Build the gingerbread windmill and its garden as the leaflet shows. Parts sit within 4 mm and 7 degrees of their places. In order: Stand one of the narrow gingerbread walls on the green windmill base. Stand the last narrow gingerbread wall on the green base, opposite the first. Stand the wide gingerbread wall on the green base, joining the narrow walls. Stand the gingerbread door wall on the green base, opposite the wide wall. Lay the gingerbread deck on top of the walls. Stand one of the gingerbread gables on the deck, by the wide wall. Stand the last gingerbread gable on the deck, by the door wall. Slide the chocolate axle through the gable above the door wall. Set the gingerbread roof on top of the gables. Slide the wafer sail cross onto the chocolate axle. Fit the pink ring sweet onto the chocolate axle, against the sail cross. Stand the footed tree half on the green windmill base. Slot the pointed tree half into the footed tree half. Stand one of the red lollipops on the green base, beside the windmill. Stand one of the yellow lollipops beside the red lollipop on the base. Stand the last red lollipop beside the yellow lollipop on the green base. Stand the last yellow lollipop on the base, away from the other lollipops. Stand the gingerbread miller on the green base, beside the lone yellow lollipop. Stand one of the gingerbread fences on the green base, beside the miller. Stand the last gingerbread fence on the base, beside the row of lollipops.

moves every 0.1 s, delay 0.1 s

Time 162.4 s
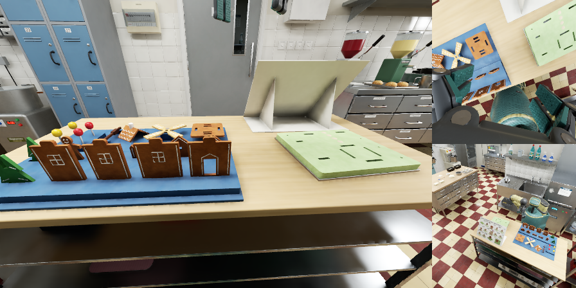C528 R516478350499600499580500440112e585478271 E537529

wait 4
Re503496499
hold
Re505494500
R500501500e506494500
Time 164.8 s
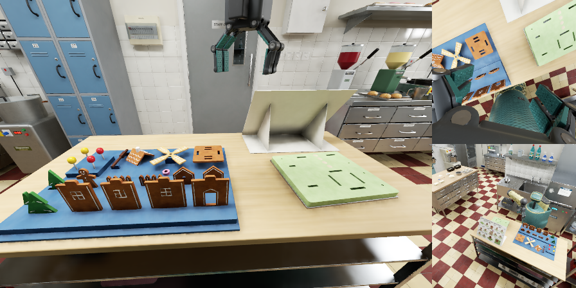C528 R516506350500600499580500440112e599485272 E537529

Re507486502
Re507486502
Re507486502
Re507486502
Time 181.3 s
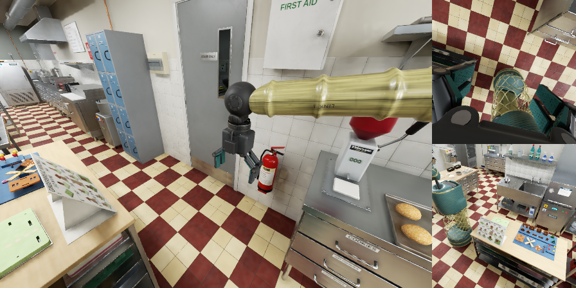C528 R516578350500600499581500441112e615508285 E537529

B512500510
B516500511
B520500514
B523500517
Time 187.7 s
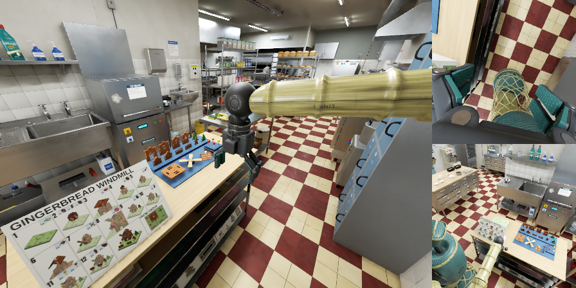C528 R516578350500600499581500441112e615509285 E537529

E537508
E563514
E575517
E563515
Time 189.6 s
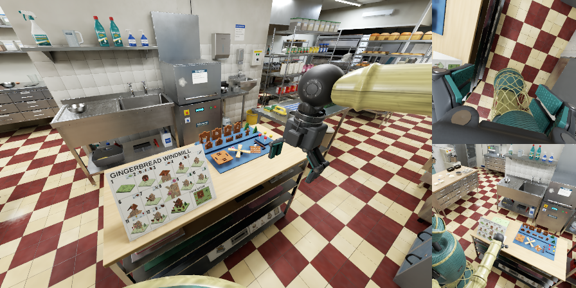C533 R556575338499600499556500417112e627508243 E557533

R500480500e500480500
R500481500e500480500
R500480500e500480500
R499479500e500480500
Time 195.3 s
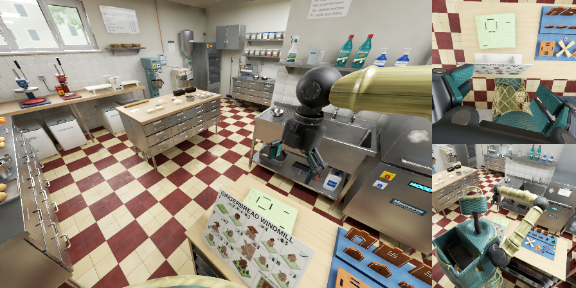C533 R556577338499600499556500417112e627507240 E557533

B499501538
R500499498 B499501525
hold
R502500499
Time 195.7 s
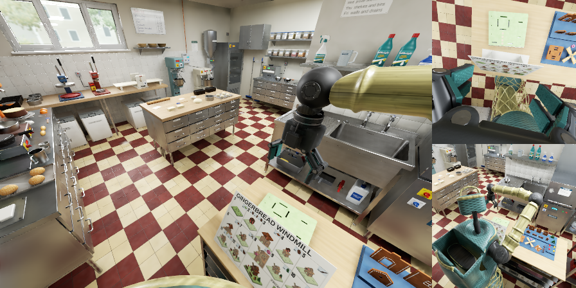C533 R556576338499600499556499417112e627507242 E557533

hold
hold
hold
hold
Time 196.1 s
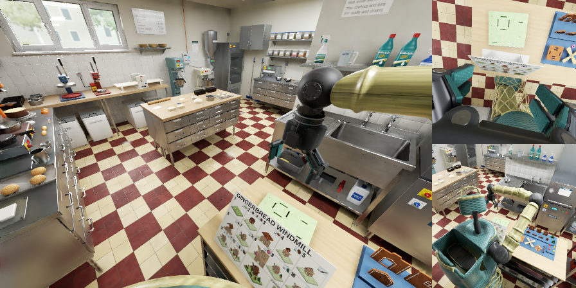C533 R556576338499600499556500417112e627507243 E557533

hold
hold
B500500500 E493502
E472508
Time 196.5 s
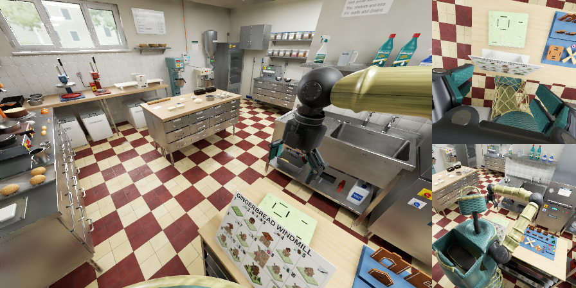C533 R556576338499600499556500417112e627507243 E556533

E440516
E407526
E380533
E364538
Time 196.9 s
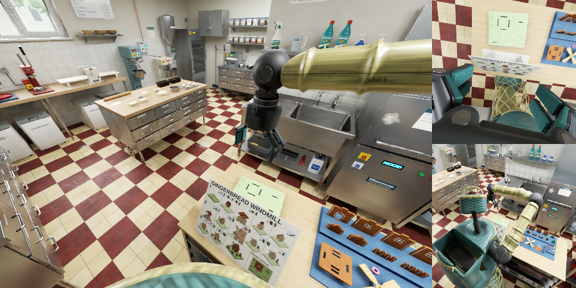C537 R524575350499600499576500435112e619505278 E541538

E361538
E371535
E393529
E425521
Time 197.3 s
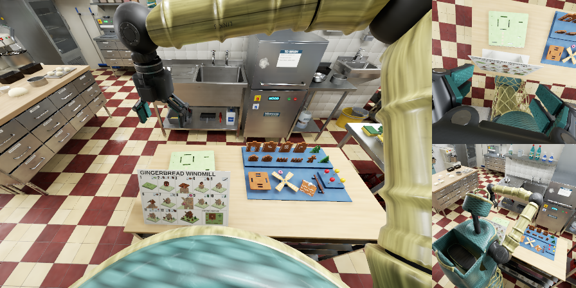C546 R453572346500600499599500489112e572502338 E507547

hold
hold
hold
hold
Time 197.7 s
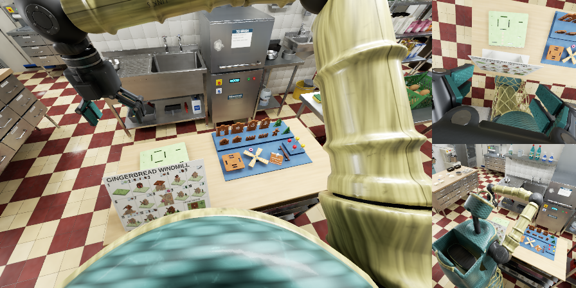C549 R432571335500600499600500508112e550501351 E496550

hold
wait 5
R511506508500500500460
R524514518500500500460
R534519526500500500460
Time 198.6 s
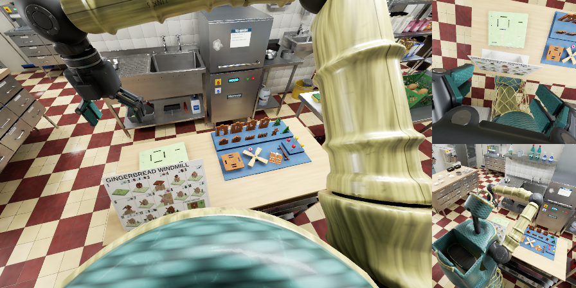C549 R434572336500600499600500508110e552502352 E495550

R538521529500501500460
R538521530500503500460
R537522530500506500469
R537522529500509499500
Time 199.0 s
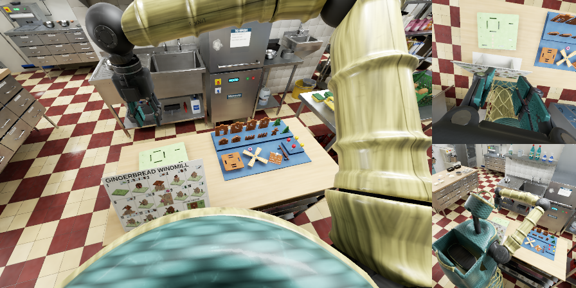C549 R449581349500600499600500506034e567509355 E495550

R538522530500511499500
R538522531500511500500
R537522530501511500500
R537521530501511499500
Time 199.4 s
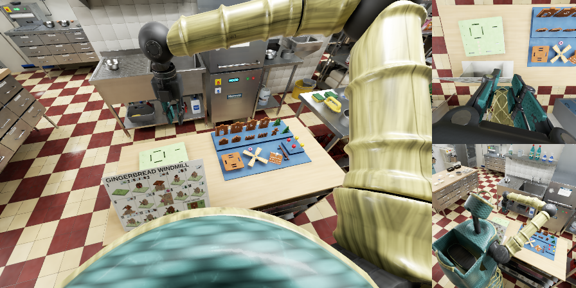C549 R466591362500600498600500491026e584515355 E495550

R537521530500511499500
R537522530500511500500
R538522530501511500500
R538522530501511500500
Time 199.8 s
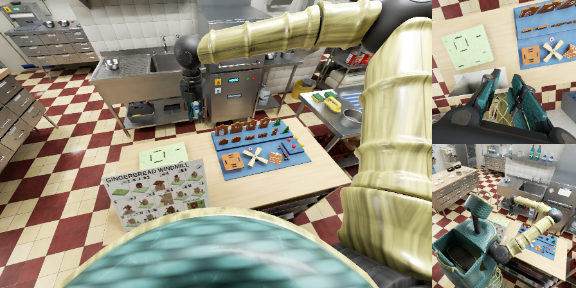C549 R483601376500600498597500474026e598521354 E495550

R537522530500511499500
R537522530500511499500
R537522530501511500500
R537522529501511500500
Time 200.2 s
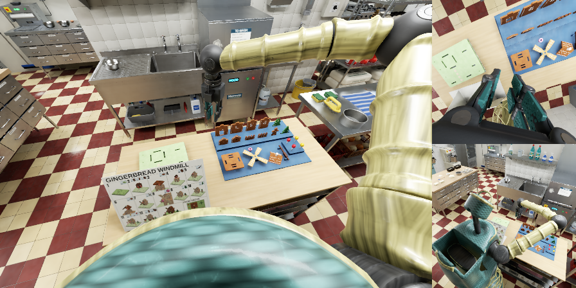C549 R499611389500600498591500458026e610528351 E495550

R538521530500511500500
R538522530500511499500
R537522530501511499500
R536522530501511500500
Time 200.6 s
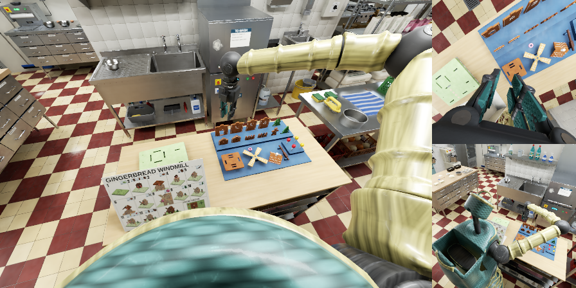C549 R516621402499600498582499443026e619534349 E495550

R537522529501510500500
R538523529500510499500
R537522529500511500500
R536522530501511500500
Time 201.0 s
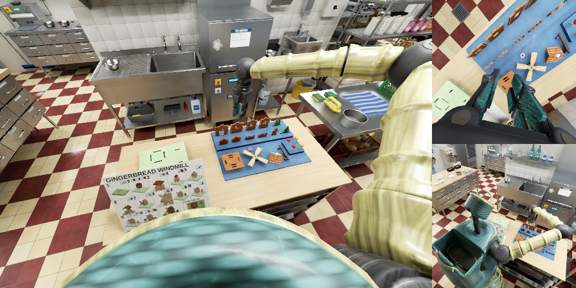C549 R533631416499600498572499431026e624541347 E495550

R537522529501511499500
R537522529501511499500
R537522529501511500500e505518501
R537523529501511500500e504520502
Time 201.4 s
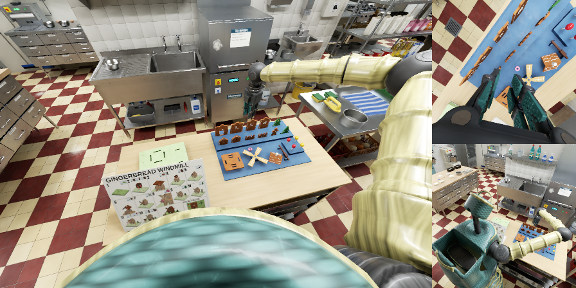C549 R549641429499600498559499419026e628547347 E495550

R537522529501511500500
R536522529501511499500
R536522529501511499500
R535522529501511500500
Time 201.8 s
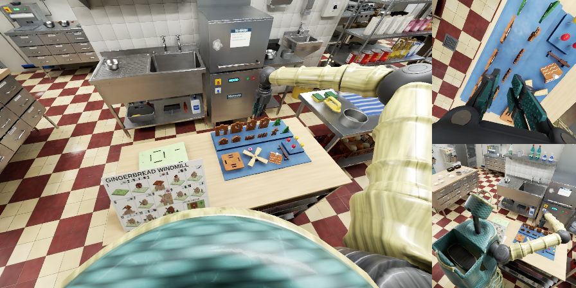C549 R566651442499600498544499410026e628555348 E495550

R535522528500510500500
R532519526500509499500
R526516522501508499500
R517511515501506500500
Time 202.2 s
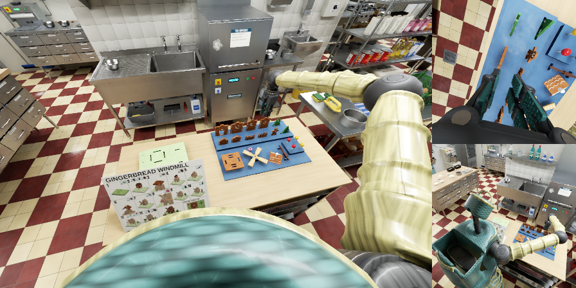C549 R582661455499600498529498404026e625563351 E495550

R511506510501504500500
R505502505
hold
hold
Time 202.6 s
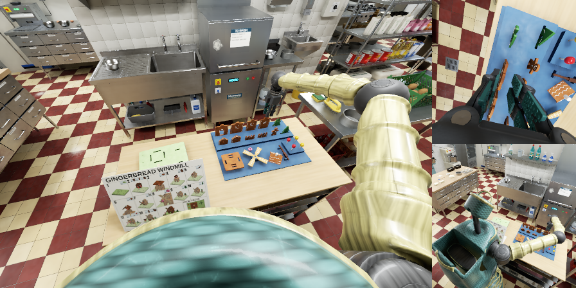C549 R588665460498600498523499403026e623567353 E495550

hold
hold
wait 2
R498499500
hold
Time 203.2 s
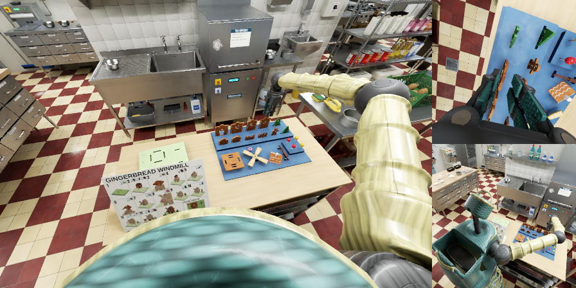C549 R588665460499600499523499403026e623566353 E495550

hold
hold
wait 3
R499509499
R499519499
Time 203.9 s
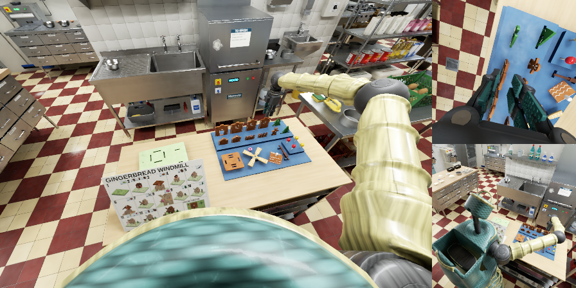C549 R588665460499600499523499403026e623566353 E495550

R498525499501501499500
R498524500
R498519500
R499514499
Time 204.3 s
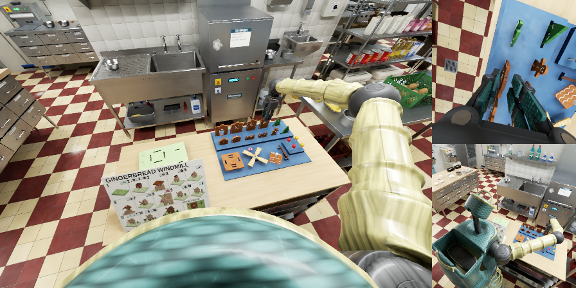C549 R587674460499600500522500402026e621571354 E495550

R500507499
R500502499
hold
R500499500500500500474
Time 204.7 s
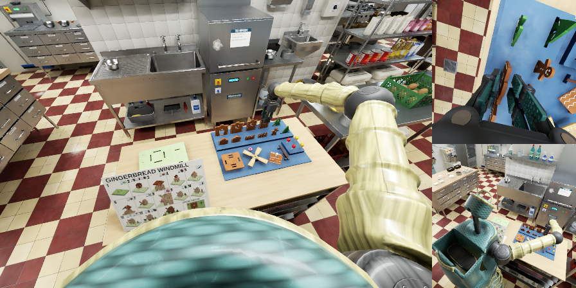C549 R587679460499600500522500403026e620573355 E495550

hold
R499500500
hold
hold
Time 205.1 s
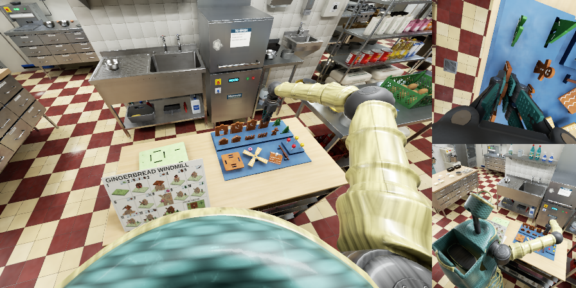C549 R587679460499600500522500403006e620574355 E495550

hold
R499499499
R499493499
R500485500
R500481500
R499482499
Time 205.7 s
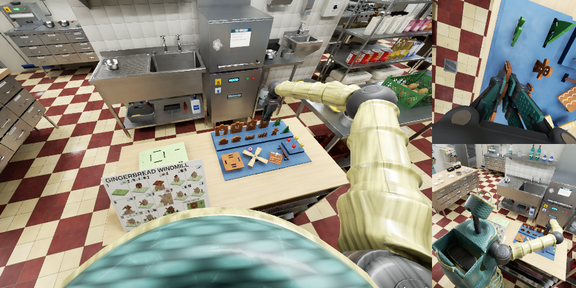C549 R587676459499600500522500403006e621572354 E495550

R499490499
hold
hold
R499499500
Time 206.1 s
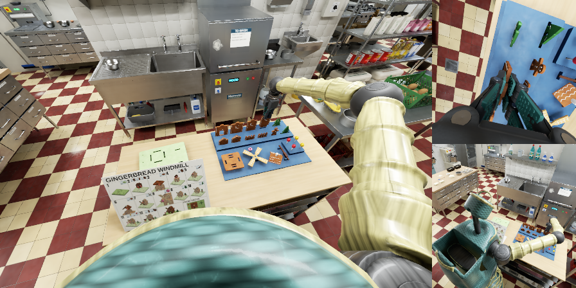C549 R587671459499600500522500403006e622569354 E495550

R497498501
R489495511
R478492520
R463493521
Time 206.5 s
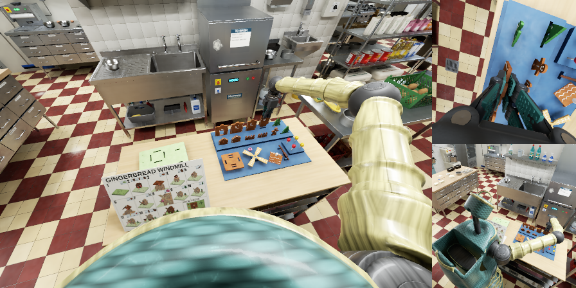C549 R585670462499600500522500403006e619570355 E495550

R452494516500499500500
R448495509501496500500
R448495503501492500500
R448497498500488500500
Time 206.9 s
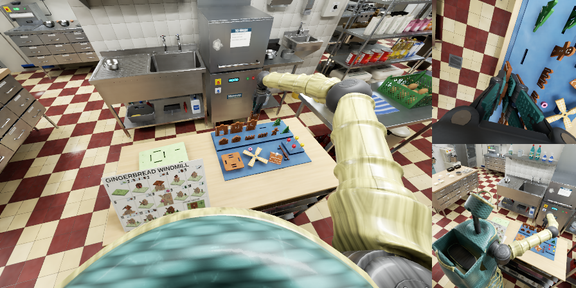C549 R567668469499600499525500403006e605571362 E495550

R448498496500486500500
R448498493500485500500
R448497490500485500500
R448497488500485501500
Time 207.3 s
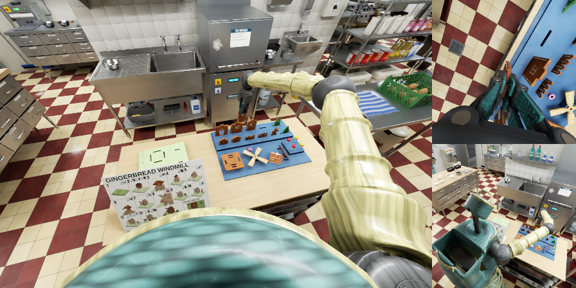C549 R544667467500600499544500410006e595570366 E495550

R449498487500484501500
R450499485500484500500
R450499483500485500500
R450499482500485500500
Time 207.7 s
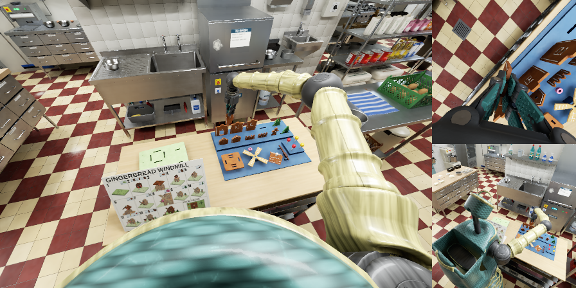C549 R521666462499600499564500424006e586569369 E495550

R450498480500484501500
R452498479500484501500
R453498478500485500500
R453498476500485500500
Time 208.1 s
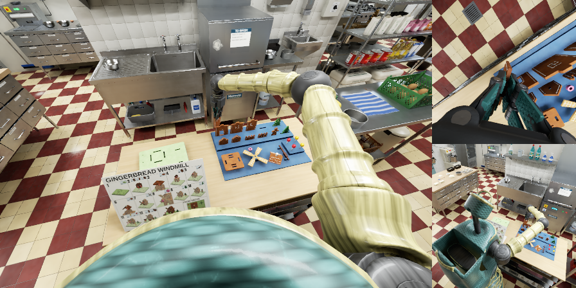C549 R500666453499600500581501441006e577568371 E495550

R453498475500484500500
R454498474500484500500
R455498473500485501500
R456498472499485501500
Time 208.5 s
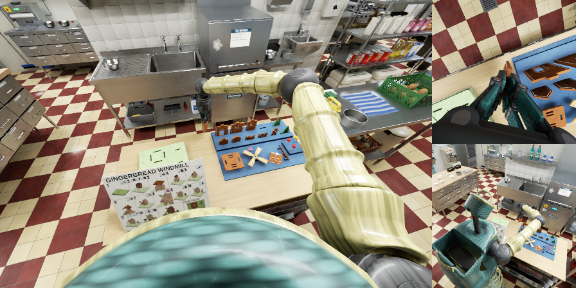C549 R479665442499600500593500462006e568567372 E495550

R457498471499485500500
R456499469500484500500
R457499469500484500500
R458500468500485500500
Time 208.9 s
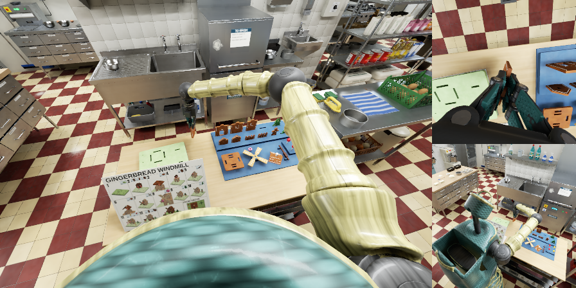C549 R460665429499600499599501485006e557567372 E495550

R459501468500485501500
R459502468500485501500
R459503467500485500500
R459505467500484500500
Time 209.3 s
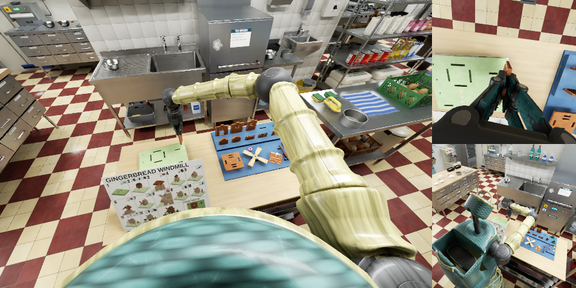C549 R442665415499600499600501509006e546567372 E495550

R460507469500485500500
R464509475500490500500
R470509482500495501500
R478507488500498501500e480505497
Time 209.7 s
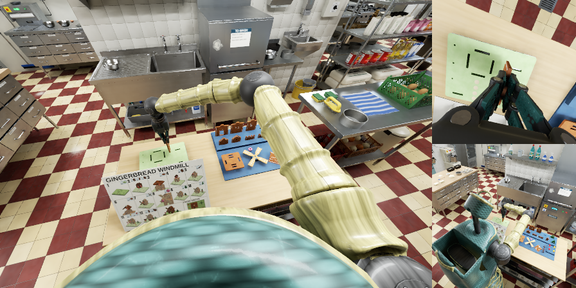C549 R424668402500600499596501529006e532570371 E495550

R485506492e485502496
hold
R498501498
hold
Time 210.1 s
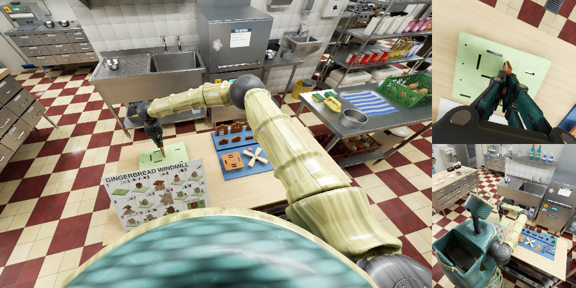C549 R417671398499600499595501531006e526571370 E495550

hold
hold
R500500500
R501501500
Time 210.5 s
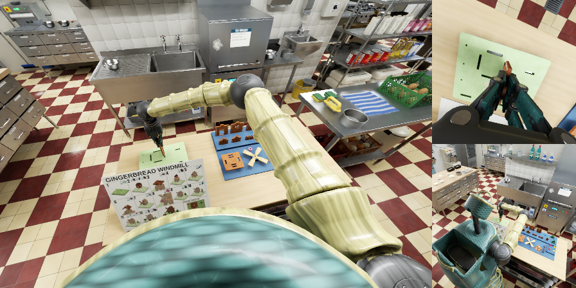C549 R417671399499600499595502531006e526571370 E495550

hold
R501500500
hold
hold
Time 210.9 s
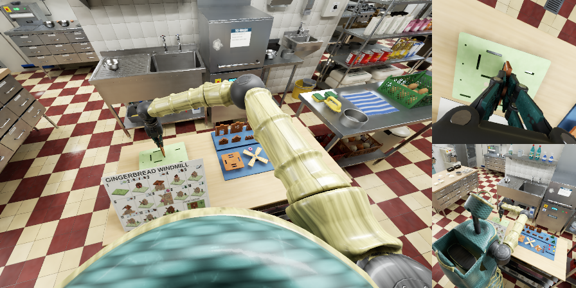C549 R418671399499600499595502531006e526571370 E495550

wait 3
R497503500500500499500
R496507500500500498500
R497508500
R499507500
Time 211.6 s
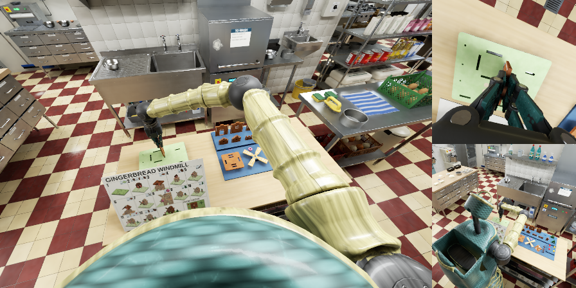C549 R417672399500600498595500531006e524572369 E495550

R500507499
R500509499
R500511500
R500511500
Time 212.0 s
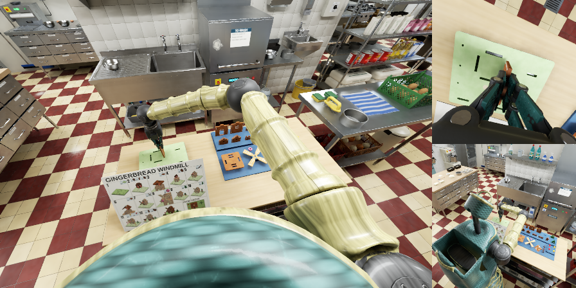C549 R416676399500600499595500531006e523574369 E495550

R500506500
hold
hold
R500502500
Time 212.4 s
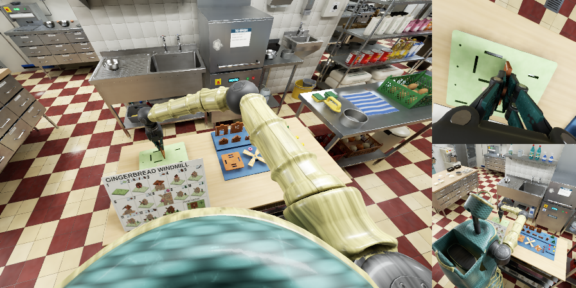C549 R416679399500600499595500531006e523576369 E495550

hold
hold
R500502500500500500516
hold
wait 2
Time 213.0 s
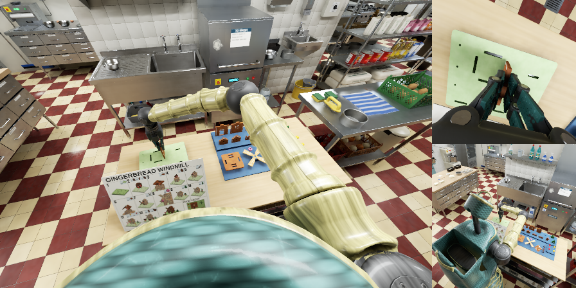C549 R416679399500600499595500531020e523576369 E495550

R500493499
R500481499
R502474501500501500504
R505474502500503500500
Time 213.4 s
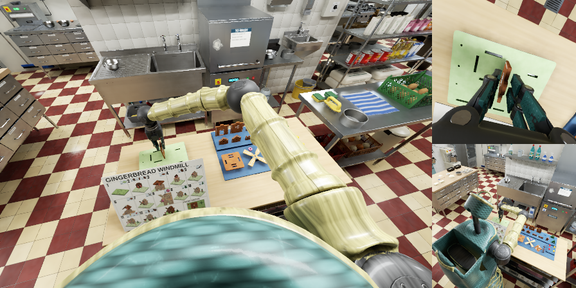C549 R416676399500600499595500531022e523574369 E495550

R515480506500506500500
R530486511500510500500
R541490516499513500500
R547493517499514500500
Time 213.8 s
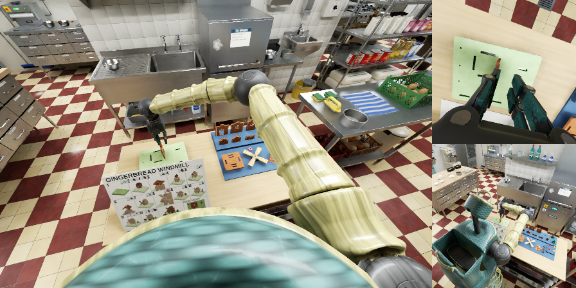C549 R424666401500600499598500522026e532567371 E495550

R548495518500515500500
R548497518500516500500
R548498518499515499500
R549498518499515499500
